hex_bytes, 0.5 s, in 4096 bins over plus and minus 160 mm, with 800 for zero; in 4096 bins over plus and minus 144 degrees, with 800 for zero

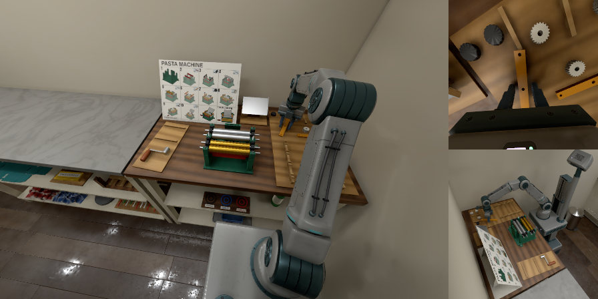R 322 514 612, 0 100 0, 87 0 -49, 35. Base. Camera 538, 0 75 66, 100 0 0

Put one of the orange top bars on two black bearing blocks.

7FC7FD80C800800800FF6800800800
